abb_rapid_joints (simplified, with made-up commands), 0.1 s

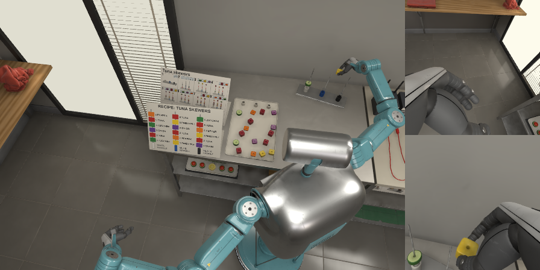R joints 44 80 -21 71 72 -59 46, 514 -654 253, 36 28 -89, 62 -79 0, 14, tips 15 26 124, 15 66 125, 6 45 63. L joints 110 115 -68 70 102 -96 36, 218 684 340, 37 -64 -67, -52 -74 42, 36, tips 15 -21 125, 21 -72 126, 4 -72 125. Torso joints 353. Base. Camera -176 470 1433, 49 -19 -85, -45 -89 -6
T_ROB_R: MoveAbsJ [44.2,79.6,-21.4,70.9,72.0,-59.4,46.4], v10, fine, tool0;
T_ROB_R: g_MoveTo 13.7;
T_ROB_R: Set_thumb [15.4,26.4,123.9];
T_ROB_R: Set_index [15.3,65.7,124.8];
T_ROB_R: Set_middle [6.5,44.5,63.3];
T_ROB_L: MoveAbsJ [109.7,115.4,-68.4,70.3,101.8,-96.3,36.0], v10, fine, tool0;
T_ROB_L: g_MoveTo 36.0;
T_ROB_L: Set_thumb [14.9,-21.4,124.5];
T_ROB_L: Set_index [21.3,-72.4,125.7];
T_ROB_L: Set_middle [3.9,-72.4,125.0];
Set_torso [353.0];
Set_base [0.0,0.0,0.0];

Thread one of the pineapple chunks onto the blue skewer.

T_ROB_R: MoveAbsJ [46.1,78.0,-21.8,70.1,70.2,-60.4,46.2], v80, fine, tool0;
T_ROB_R: g_MoveTo 0.0;
T_ROB_R: Set_thumb [16.2,37.4,121.1];
T_ROB_R: Set_index [16.7,55.1,122.1];
T_ROB_R: Set_middle [6.5,44.6,63.3];
T_ROB_L: Set_thumb [14.9,-21.5,124.5];
T_ROB_L: Set_index [21.2,-72.6,125.7];
T_ROB_L: Set_middle [4.6,-72.9,125.4];
